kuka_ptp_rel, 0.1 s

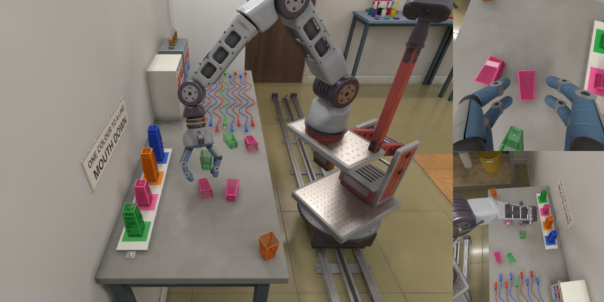R joints 6 34 101 36 46 -18, 883 43 71, 12 41 -90, 97 -25 2, 59, tips 19 -37 147, 18 38 147, -18 37 147, -18 -37 147. Torso joints 382. Base. Camera 1152 667 680, -39 -69 -61, -87 50 0

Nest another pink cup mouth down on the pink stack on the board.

PTP_REL {A1 0.09, A2 0.03, A3 0.02, A4 0.16, A5 0.06, A6 -0.18}
GRIP(59.0)
